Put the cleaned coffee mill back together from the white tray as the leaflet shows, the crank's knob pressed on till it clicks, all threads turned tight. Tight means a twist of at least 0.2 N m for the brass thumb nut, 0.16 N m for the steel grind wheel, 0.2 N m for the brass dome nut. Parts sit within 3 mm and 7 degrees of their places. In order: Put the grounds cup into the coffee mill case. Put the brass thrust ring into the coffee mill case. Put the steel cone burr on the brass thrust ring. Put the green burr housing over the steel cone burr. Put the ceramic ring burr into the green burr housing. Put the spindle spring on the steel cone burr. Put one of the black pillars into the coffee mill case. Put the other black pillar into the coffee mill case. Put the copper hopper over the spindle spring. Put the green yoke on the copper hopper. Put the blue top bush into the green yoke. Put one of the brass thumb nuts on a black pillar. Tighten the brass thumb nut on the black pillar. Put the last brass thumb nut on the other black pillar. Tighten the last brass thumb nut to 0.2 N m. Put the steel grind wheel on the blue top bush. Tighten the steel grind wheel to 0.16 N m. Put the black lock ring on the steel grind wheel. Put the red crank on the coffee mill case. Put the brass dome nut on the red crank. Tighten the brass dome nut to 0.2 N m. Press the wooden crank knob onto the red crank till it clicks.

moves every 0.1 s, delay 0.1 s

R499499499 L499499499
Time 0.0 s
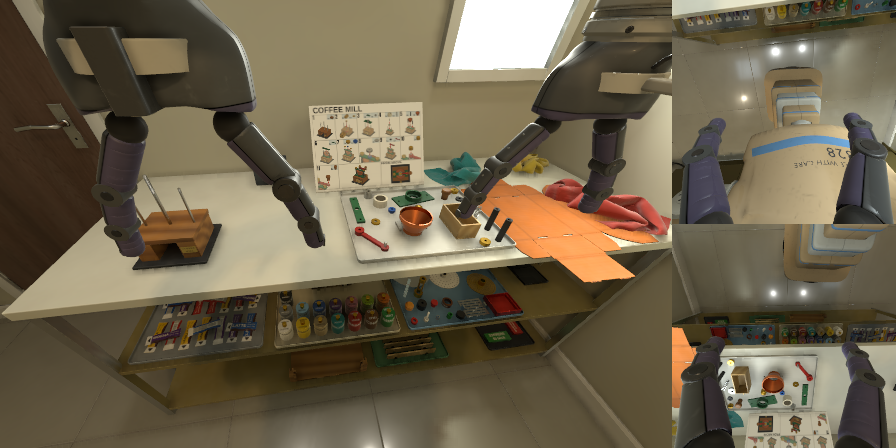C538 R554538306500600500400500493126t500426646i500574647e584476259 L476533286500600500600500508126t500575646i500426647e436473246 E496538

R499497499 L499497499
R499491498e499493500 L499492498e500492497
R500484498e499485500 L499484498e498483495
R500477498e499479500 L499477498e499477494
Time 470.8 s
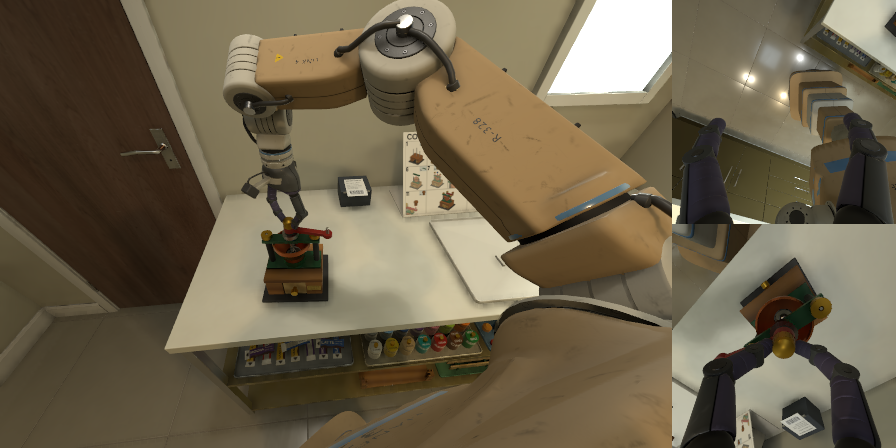C542 R472591354501600500420500560019t500482646i500517646e519512326 L396537245500600500581500559126t500575646i500426647e413474191 E464542

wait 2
Rt500515494i500481492
Rt500505498i500493498
Rt500499500i500501500
Rt500497500i500503500
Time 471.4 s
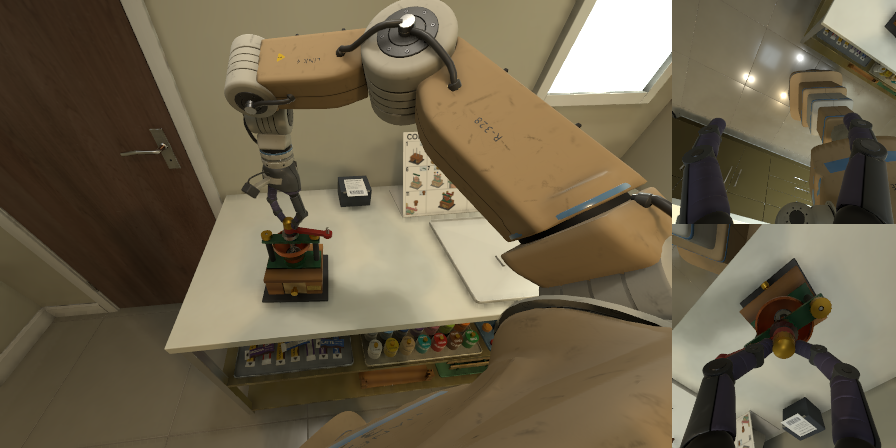C542 R472591354500600500420500560020t500481646i500518646e520512327 L396537245500600500581500559126t500575646i500426647e413474191 E464542

Rt500496500i500505500
Rt500495500i500506500
Ri500504500
Rt500498500
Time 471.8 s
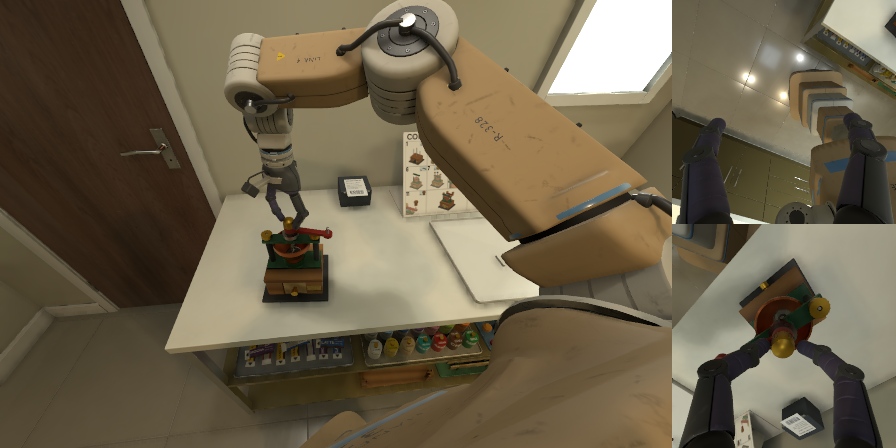C542 R472591354500600500420500560031t500476646i500523646e520512327 L396537245500600500581500559126t500575646i500426647e413474191 E464542

R502498499500498500500
R502493499500489500500
R502488499500477500500
R505485498500464500500
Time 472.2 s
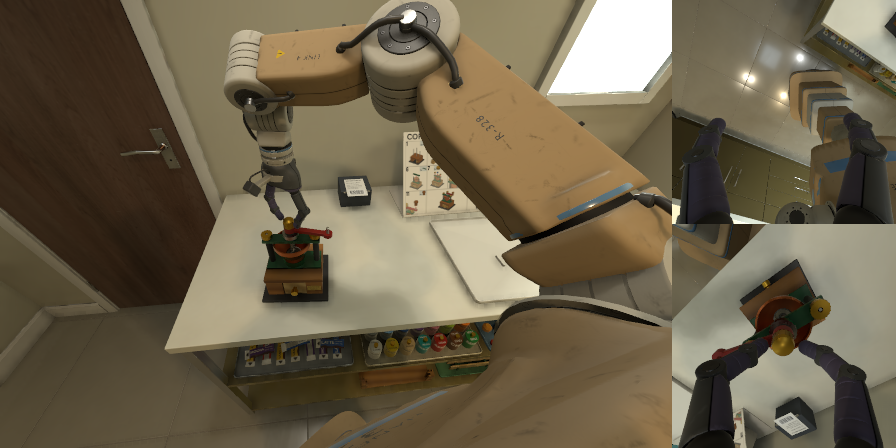C542 R472589354500600500414500551033t500475646i500524646e520511326 L396537245500600500581500559126t500575646i500426647e413474191 E464542

R509486497500454500500
R514491497500449500500
R517498497500448500500
R519501497500448500500
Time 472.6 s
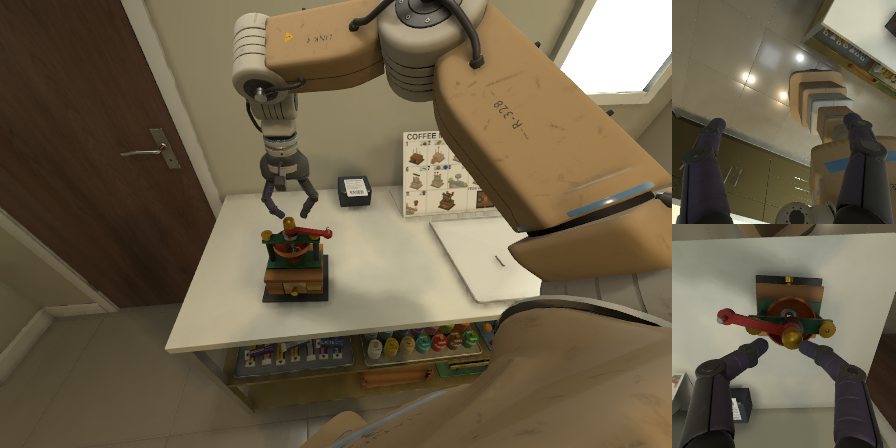C542 R476585353500600500401500488033t500475646i500524646e524505325 L396537245500600500581500559126t500575646i500426647e413474191 E464542

R519502496500447500500e517496506
R519502496500447500500e517500508
R518502496500447500500e516501508
R515502497500450500500e512500505
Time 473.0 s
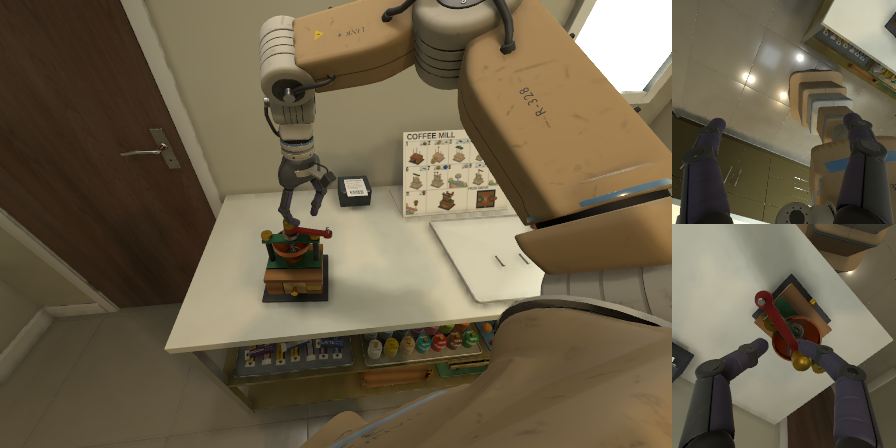C542 R483587352500600500437500423033t500475646i500524646e532503327 L396537245500600500581500559126t500575646i500426647e413474191 E464542

R512504497500458500500e508502504
R509512498500474500500e506510508
R507519499500490500500
R504519501
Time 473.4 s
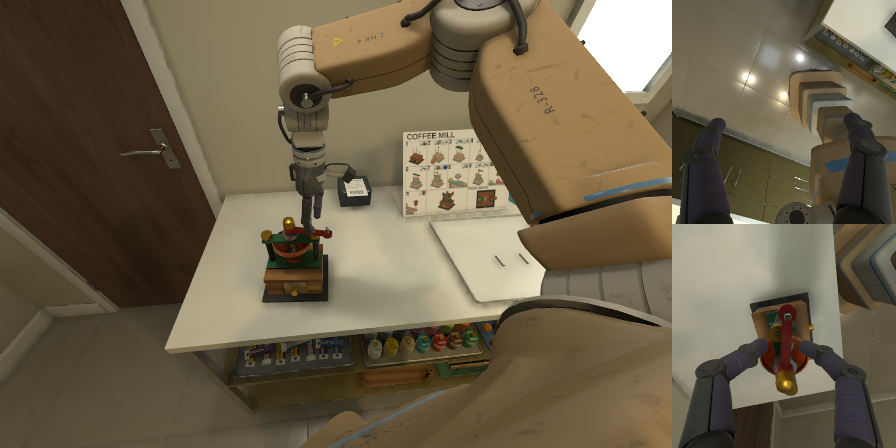C542 R488591352499600500481500402033t500475646i500524646e537504330 L396537245500600500581500559126t500575646i500426647e413474191 E464542

R503514503
R503507506500500500500
R504501509
R504499510
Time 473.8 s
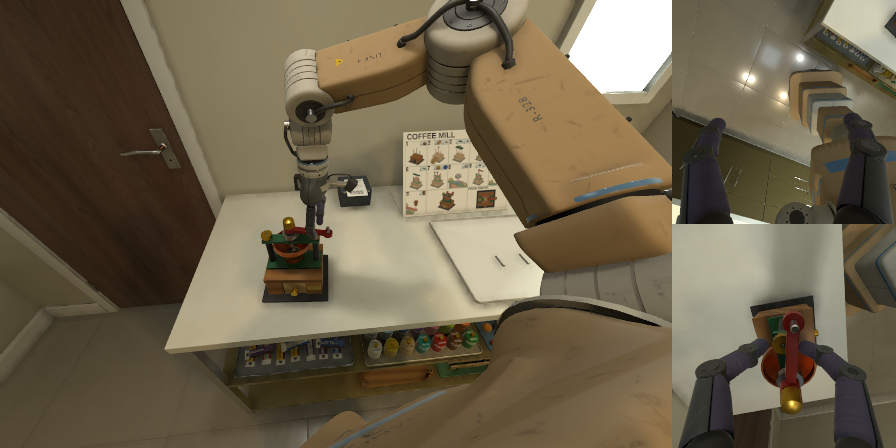C542 R489596354500600499481499402033t500475646i500524646e538508332 L396537245500600500581500559126t500575646i500426647e413474191 E464542

R504499509
R503499505
hold
R500498499
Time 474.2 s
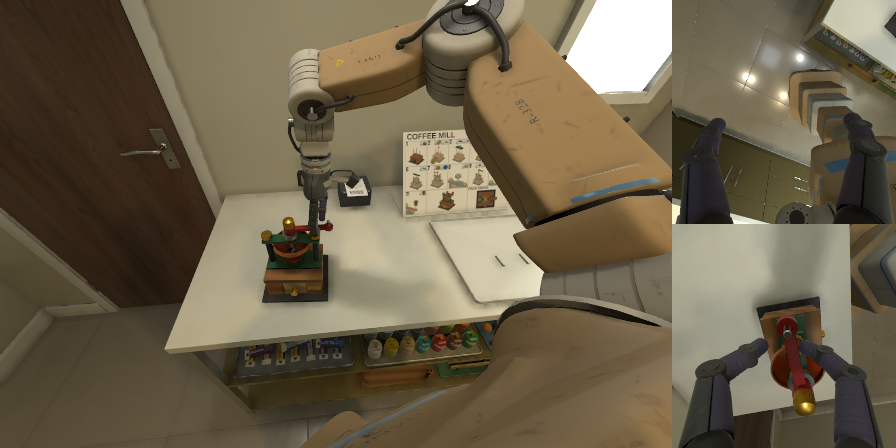C542 R490596357500600499481499402033t500475646i500524646e537508333 L396537245500600500581500559126t500575646i500426647e413474191 E464542

R500498499
hold
hold
R501492496500496500500
